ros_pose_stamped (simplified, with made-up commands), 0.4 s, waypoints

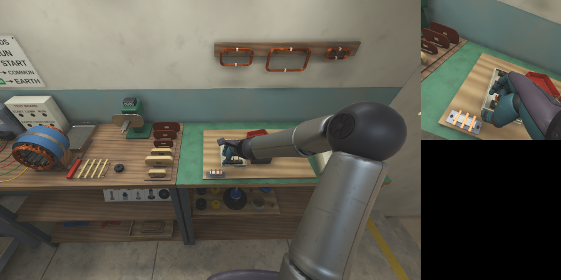R 590 127 83, 1 35 -94, 100 2 2, 23, tips 15 20 124, 15 73 125, 6 44 74, -10 40 66, -21 39 59. Camera 24 158 730, 72 4 -69, 6 -100 0
pose: {position: {x: 0.5898, y: 0.1274, z: 0.0830}, orientation: {x: -0.687, y: -0.704, z: -0.130, w: 0.121}}
gripper: {position: 0.0231}
thumb: {thumb_x: 0.0149, thumb_y: 0.0204, thumb_z: 0.1244}
index: {index_x: 0.0151, index_y: 0.0735, index_z: 0.1254}
middle: {middle_x: 0.0065, middle_y: 0.0436, middle_z: 0.0742}
ring: {ring_x: -0.0098, ring_y: 0.0404, ring_z: 0.0658}
little: {little_x: -0.0210, little_y: 0.0386, little_z: 0.0593}

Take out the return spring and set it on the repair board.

pose: {position: {x: 0.6710, y: 0.0820, z: 0.1017}, orientation: {x: -0.670, y: -0.719, z: -0.128, w: 0.137}}
thumb: {thumb_x: 0.0150, thumb_y: 0.0202, thumb_z: 0.1244}
index: {index_x: 0.0151, index_y: 0.0736, index_z: 0.1253}
middle: {middle_x: 0.0064, middle_y: 0.0439, middle_z: 0.0736}
ring: {ring_x: -0.0099, ring_y: 0.0404, ring_z: 0.0652}
little: {little_x: -0.0207, little_y: 0.0386, little_z: 0.0593}
